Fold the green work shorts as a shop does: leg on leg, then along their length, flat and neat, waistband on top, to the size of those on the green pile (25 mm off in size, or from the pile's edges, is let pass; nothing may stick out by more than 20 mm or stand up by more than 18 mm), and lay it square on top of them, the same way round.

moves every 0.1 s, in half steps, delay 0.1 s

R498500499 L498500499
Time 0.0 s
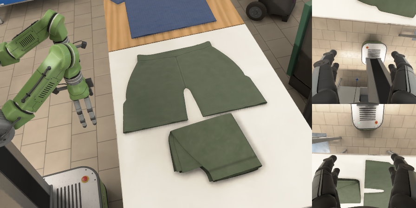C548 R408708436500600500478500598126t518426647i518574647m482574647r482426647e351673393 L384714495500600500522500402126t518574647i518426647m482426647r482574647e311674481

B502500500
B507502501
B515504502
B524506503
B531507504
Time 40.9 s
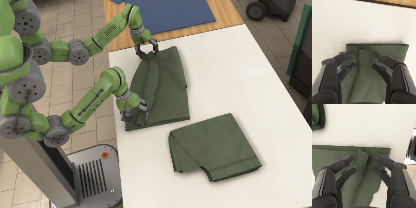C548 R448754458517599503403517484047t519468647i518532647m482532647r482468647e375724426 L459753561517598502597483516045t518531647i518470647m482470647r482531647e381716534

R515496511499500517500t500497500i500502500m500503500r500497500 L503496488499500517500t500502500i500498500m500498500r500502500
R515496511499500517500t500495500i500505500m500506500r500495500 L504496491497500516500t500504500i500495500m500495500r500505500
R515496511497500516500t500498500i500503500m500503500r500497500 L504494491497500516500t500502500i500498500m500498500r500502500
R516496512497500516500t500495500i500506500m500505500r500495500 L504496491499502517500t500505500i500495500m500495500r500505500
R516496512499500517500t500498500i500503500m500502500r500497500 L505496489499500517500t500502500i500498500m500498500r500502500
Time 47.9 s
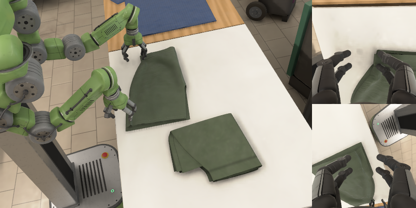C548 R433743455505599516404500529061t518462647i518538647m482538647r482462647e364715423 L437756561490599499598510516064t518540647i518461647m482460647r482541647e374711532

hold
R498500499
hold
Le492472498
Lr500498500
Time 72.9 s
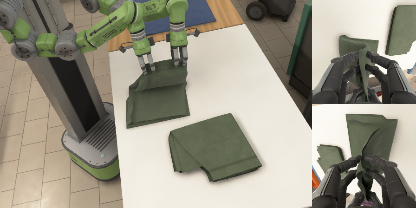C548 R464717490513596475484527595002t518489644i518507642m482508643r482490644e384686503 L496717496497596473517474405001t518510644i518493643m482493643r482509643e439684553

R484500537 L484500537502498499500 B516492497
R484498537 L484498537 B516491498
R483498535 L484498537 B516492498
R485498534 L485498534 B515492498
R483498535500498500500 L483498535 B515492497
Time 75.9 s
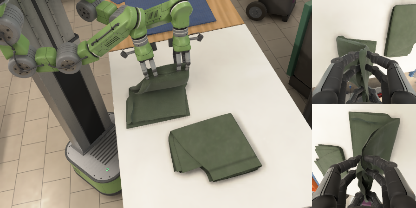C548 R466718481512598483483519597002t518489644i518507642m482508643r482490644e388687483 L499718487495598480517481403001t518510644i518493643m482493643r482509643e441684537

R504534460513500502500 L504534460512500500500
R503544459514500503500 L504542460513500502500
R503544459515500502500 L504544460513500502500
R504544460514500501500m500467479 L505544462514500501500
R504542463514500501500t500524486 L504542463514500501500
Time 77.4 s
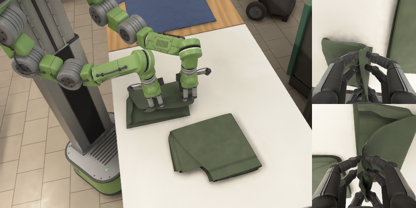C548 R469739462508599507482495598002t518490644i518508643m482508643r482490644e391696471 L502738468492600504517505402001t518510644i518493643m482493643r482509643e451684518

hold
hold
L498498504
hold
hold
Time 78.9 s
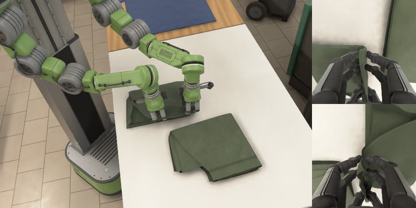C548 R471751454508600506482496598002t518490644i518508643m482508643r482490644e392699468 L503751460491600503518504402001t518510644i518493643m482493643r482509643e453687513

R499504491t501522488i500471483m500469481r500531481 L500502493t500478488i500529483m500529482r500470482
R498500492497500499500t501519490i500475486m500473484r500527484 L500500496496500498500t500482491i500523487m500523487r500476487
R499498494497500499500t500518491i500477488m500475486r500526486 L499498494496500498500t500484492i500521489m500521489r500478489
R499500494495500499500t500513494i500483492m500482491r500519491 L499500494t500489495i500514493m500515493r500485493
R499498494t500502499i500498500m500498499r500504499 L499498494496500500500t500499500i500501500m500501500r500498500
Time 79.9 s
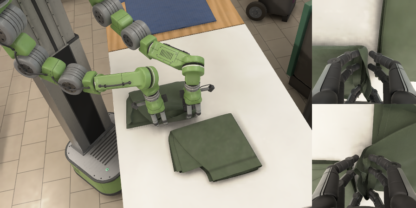C548 R472752450509600500482501598027t518479647i518522647m482521647r482479647e391699468 L504752456493600497518498402026t518521647i518479647m482480647r482521647e454688513

R499498494495500499500t500499500i500501500m500502500r500498500 L498498497496500500500t500502500i500498500m500497500r500502500
R499498494t500494500i500505500m500505500r500494500 L500498496496500500500t500506500i500495500m500493500r500506500
R499498494497500499500t500498500i500502500m500502500r500498500 L500500496t500503500i500499500m500496500r500503500
R500498493497500499500t500494500i500506500m500507500r500493500 L499498494497500499500t500506500i500494500m500493500r500507500
R500500493t500498500i500502500m500502500r500498500 L499498494497500499500t500502500i500498500m500497500r500502500
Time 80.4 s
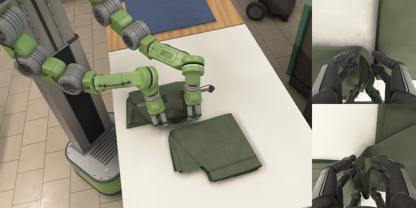C548 R472752448509600497482504598037t518474647i518526647m482526647r482474647e391699468 L504752455493600494518496402037t518527646i518473647m482474646r482527647e454688513

R499500494497500499500t500493500i500507500m500507500r500493500 L499498494496500498500t500506500i500494500m500493500r500506500
R497498495496500500500t500495500i500505500 L499498494496500498500
L498498497497500499500r500504500
R498498501
hold
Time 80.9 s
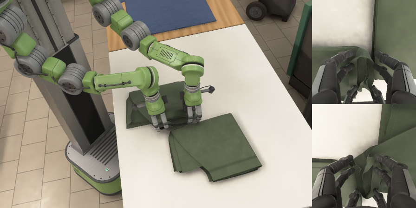C548 R472752447509599495482507598050t518467647i518533647m482532647r482467647e391699468 L505752453494599492518493402049t518533646i518468647m482467646r482532647e453688513

hold
L498498501
hold
R498494501t500497500i500503500m500503500r500497500 L497494502t500503500i500497500m500497500r500503500
R498488504 L498488504501500497500
R499484505499500503500t500496500i500505500m500505500r500495500 L497482507501500495500t500505500i500495500m500495500r500505500
R499482505499500505500t500497500 L497480507501500495500
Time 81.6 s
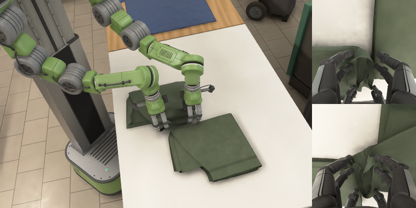C548 R472750447509599495482507598056t518464647i518536647m482535647r482464647e392699468 L505750454495600492517493402055t518536646i518465647m482465646r482535647e453689514

R499484505t500496500i500505500m500505500r500496500 L494484506t500504500i500495500m500495500r500505500
R498490508t500496500m500504500r500496500 L492492507t500503500i500496500r500504500
R499496510t500496500i500505500m500505500r500496500 L492498507t500505500i500495500m500495500r500505500
R499498510t500496500i500504500m500504500r500496500 L493498509i500496500m500495500r500504500
R499498510t500496500i500505500m500505500r500495500 L492498510t500504500i500495500m500495500r500504500
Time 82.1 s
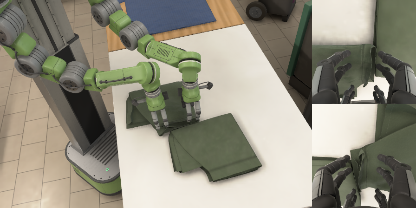C548 R472748449507600494482507598068t518458647i518542647m482542647r482459647e393698469 L503748455496600493517493402067t518542646i518458647m482458646r482542647e451690515

R499498510t500496500i500504500m500504500r500495500 L491498508t500504500i500496500m500496500r500504500
R498498508t500496500i500504500m500505500r500495500 L491498508t500504500i500495500m500496500r500505500
R500500507t500496500i500504500m500504500r500496500 L491500508t500504500i500495500m500495500r500505500
R500500507t500495500i500505500m500505500r500495500 L492498507t500504500i500495500m500495500r500505500
R499498510t500495500i500505500m500505500r500496500 L492498507t500505500i500495499m500495500r500505499
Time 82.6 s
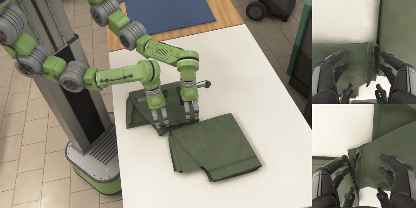C548 R472748451507600494482507598080t518452647i518548647m482548647r482452647e393698470 L502748457496600493517493402080t518548646i518452647m482452646r482548647e449691517

R499498510t500496500i500505500m500505500r500496500 L492498507t500504500m500496500
R499498510t500496500i500505500m500504500r500496500 L492498507t500505500i500496500m500496500r500505500
R498504508i500503500 L492504507t500503500i500497500m500497500r500503500
R498512504 L496512505
R498518501 L497518502
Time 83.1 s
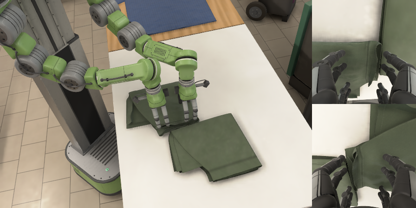C548 R472749453507600494482507598091t518446647i518553647m482553647r482447647e393698471 L501750459496600493517493402091t518554647i518447647m482447646r482553646e448692518

R497520499 L498520501499500498500
R499516494 L500516496
R498508485 L501506486
R499502479 L503500477
R499500475 L503498475
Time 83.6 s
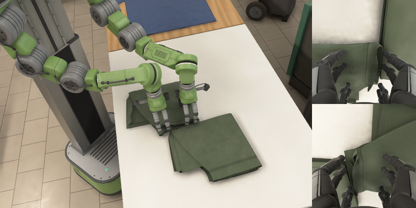C548 R473753451507600494482507598091t518446647i518553647m482553647r482447647e393699470 L501753456497600492517493402091t518554647i518446646m482447646r482554646e449692516

R501498474 L503500477
R501498474 L505498476
R499498475 L503498477
R499500475 L505496476
R500500477 L505498476
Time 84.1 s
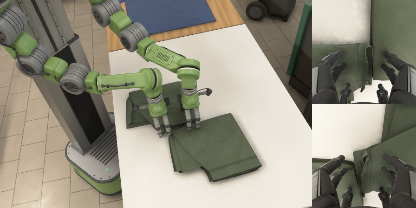C548 R473753444507600495482507598091t518446647i518553647m482553647r482447647e394698467 L503753450497600493517493402091t518554647i518446646m482447646r482554646e452689511

R502498476 L505498476
R499498479 L501498483
R498498489 L499498491
hold
hold
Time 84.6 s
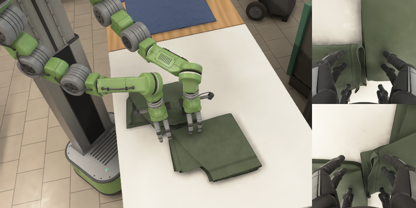C548 R474753440507600494482507598091t518446647i518553647m482553647r482447647e395697465 L504753446497600493517493402091t518554647i518446646m482447646r482554646e454686508

hold
hold
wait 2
R501498502
R499498503
hold
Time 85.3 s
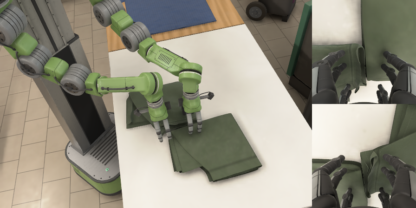C548 R474753440507600494482507598091t518446647i518553647m482553647r482447647e396697465 L504753446497600492517493402091t518554647i518446646m482447646r482554646e454686508

hold
R499500494497500499500 L500500496497500499500
R500500488495500499500 L506500490495500499500
R501502483493500500500 L508500486493500500500
R501502483493500500500 L506502487493500500500
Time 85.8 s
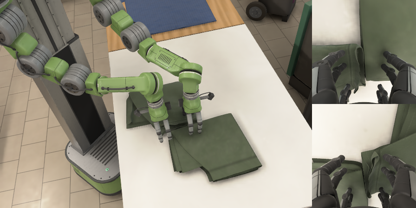C548 R474753438507599492482509598091t518446647i518553647m482553647r482447647e396697465 L505753444498599490517491402091t518554647i518446646m482447646r482554646e454686508

R501502486493500500500 L504502488495500499500
R499500487493500497500 L504500491495500499500
R498498489495500499500 L503498489493500497500
R497500488495502499500 L501502490495500499500
R498500489495500499500 L501502490495500499500
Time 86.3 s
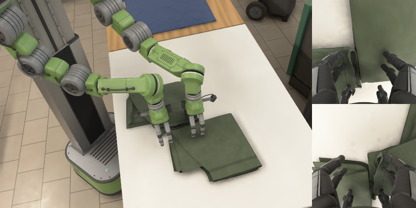C548 R475754434508599487482514597091t518446647i518554647m482553647r482447647e396698465 L506754441498599485517485403091t518554647i518446646m482447646r482554646e455686507

R498502489495500499500 L502500492495500499500
R498502489 L501500490
R498500489497500499500 L499500491497500499500
R499500491497500499500 L499500491497500499500
R499502491497500499500 L499502494
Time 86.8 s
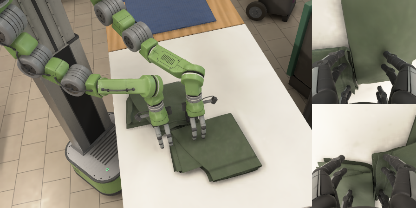C548 R475755431508598483483518597092t518446647i518554647m482554647r482447647e396698465 L507755438499598482517482403092t518554647i518446646m482447646r482554646e456685506

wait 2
R498498501 L498498501
hold
R498496501t500501500i500499500 L498496501t500499500i500501500m500501500r500499500
R498484504 L496484505
R495470508t500501500i500498500m500498500r500501500 L496470509t500499500i500502500m500502500
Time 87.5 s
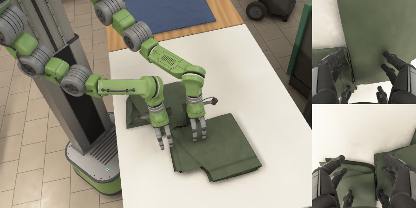C548 R475754431508598483483519597091t518447647i518554647m482554647r482447647e396698464 L507754437499598481517482403091t518553646i518446646m482446646r482553646e456685506

R496462509t500505500i500495500m500495500r500505500 L494462510t500499500r500499500
R494462513t500502500i500498500m500499500r500501500 L495462515t500498500i500503500m500502500r500498500
R488472523t500503500i500494500m500495500r500505500 L492470526t500496501i500507501m500507501r500492501
R483482538t500509500i500485500m500485500r500515500 L490480538t500499500i500503500m500502500r500497500
R477486551501500502500t500499500i500498500m500498500r500501500 L489488551t500497500i500506500m500506500r500494500
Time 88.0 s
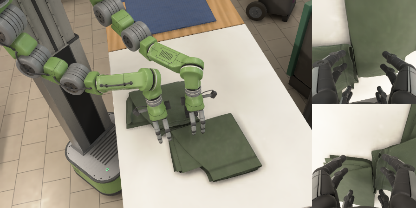C548 R473747434509598483483519597082t518451647i518549647m482549647r482451647e394697467 L506747441499598481517481403083t518550647i518451647m482451647r482549647e453688511

R472486559503500501500t500506499i500490499m500490499r500510499 L488486558503500501500t500490499i500515499m500515499r500485499
R469488565t500497500i500506500m500505500r500495500 L486486567t500498500i500499500m500501500r500501500
R467488569503502501500t500499500i500503500m500503500r500498500 L486486571503500501500t500495500i500508500m500508500r500492500
R465488574504502502500t500499500 L485490576504500502500t500502500i500494500m500494500r500506500
R463488578t500503500i500499500m500499500r500501500 L484490579505502501500i500499500m500498500r500501500
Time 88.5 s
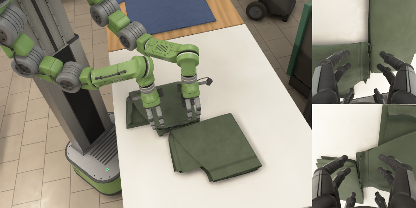C548 R466744450508598484483517597077t518453647i518545647m482545647r482455647e386700473 L504743457499598482517482403069t518544647i518459647m482459647r482541647e448694522

R462490581504500502500t500505499i500492499m500492499r500508499 L484492582t501500500i500497500r500503500
R460492582t500502500i500498500m500499500r500502500 L483492585t500497500i500501500m500501500r500499500
R460494582504500502500t500505500i500494500m500494500r500506500 L481494586505500501500t500495500i500508500m500508500r500492500
R460496582504500502500t500512499i500485498m500485498r500514498 L481494586t500498500i500502500m500502500r500498500
R462496581505502501500t500502500i500497500m500497500r500503500e472498519 L483496585505500501500t500496500i500506500m500506500r500494500e484506524
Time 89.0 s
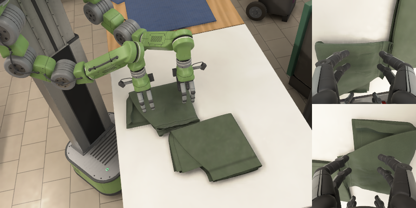C548 R457742471507599486483515597065t518459646i518540647m482540647r482460647e378702480 L500741478499599485517485403065t518542647i518460647m482460647r482540647e440698534

R463498578t500507499i500492499m500492499r500508499 L484498582t500488499i500514498m500514498r500486498
R463500575t500497501i500506501m500506501r500494501 L486500578503502501500t500499500i500502500m500502500r500498500
R464502573503500501500t500500501i500503500m500503500r500497500 L486502574504502500500t500494499i500507499m500507499r500493499
R468500568i500504501 L486502567t500503501i500494501m500494501r500506501
R470502560504500502500t500501500i500501500m500500501r500499500 L486504562504500502500t500500501i500497500m500497500r500503500
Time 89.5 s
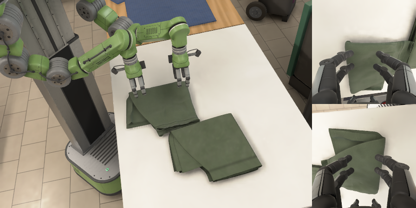C548 R448741491507599489484512598057t518463647i518536646m482537646r482464646e371702484 L496741498498599487516488402051t519535646i518468646m482468646r482532646e432700544

R474504550m500499500 L488504554504500502500
R478506541503500501500i500499500r500501500 L491504543
R485504525e495506503 L495504526e487492510
R493500511 Lt500500499
hold
